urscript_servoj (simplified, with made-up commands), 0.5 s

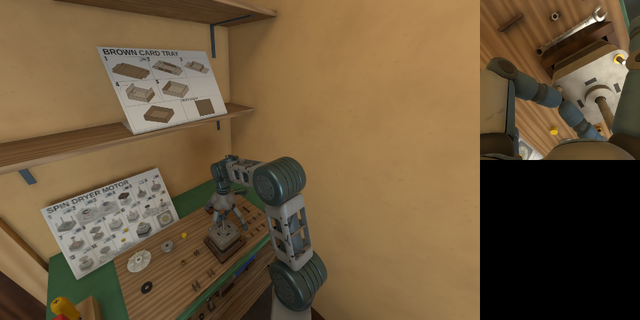R joints 39 -53 15 105 0 60 -111, 549 -14 116, 0 0 -100, -58 82 0, 2, tips 0 -11 128, 109 0 149, 0 11 128, -109 0 149. Torso joints 584. Base. Camera 24 129 731, 80 -33 -50, -38 -93 0
servoj([0.6765, -0.9230, 0.2642, 1.8270, 0.0001, 1.0476, -1.9373])
rq_move(251)
set_thumb([0.000, -0.011, 0.128])
set_index([0.109, 0.000, 0.149])
set_middle([0.000, 0.011, 0.128])
set_ring([-0.109, 0.000, 0.149])
set_torso([0.584])
set_base([0.000, 0.000, 0.0000])

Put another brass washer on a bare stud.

servoj([0.6788, -0.9265, 0.2870, 1.8480, 0.0003, 1.0035, -1.9359])
rq_move(255)
set_thumb([0.000, -0.009, 0.126])
set_middle([0.000, 0.007, 0.125])
set_base([0.000, 0.000, 0.0004])
